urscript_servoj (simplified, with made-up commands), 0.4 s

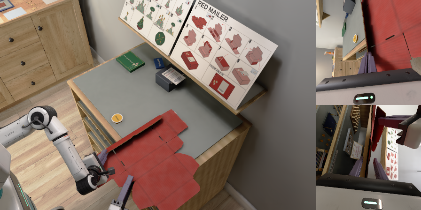R joints 45 57 -86 118 -65 -35 32, 521 -91 4, 82 58 0, 0 0 100, 40. L joints 113 -10 -121 94 -99 102 84, 490 78 40, 55 63 -55, 4 -68 -74, 2. Torso joints 210. Base. Camera 319 -593 1190, 36 51 -78, 81 -58 -1
right: servoj([0.7819, 1.0031, -1.4925, 2.0640, -1.1374, -0.6069, 0.5500])
right: rq_move(175)
left: servoj([1.9792, -0.1800, -2.1144, 1.6413, -1.7255, 1.7825, 1.4716])
left: rq_move(251)
set_torso([0.210])
set_base([0.000, 0.000, 0.0000])

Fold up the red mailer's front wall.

right: servoj([0.7827, 1.0032, -1.4926, 2.0646, -1.1352, -0.6059, 0.5486])
left: servoj([2.0322, 0.0699, -2.0198, 1.8534, -1.7738, 1.6307, 1.5954])
left: rq_move(255)
set_base([0.000, 0.000, -0.0003])
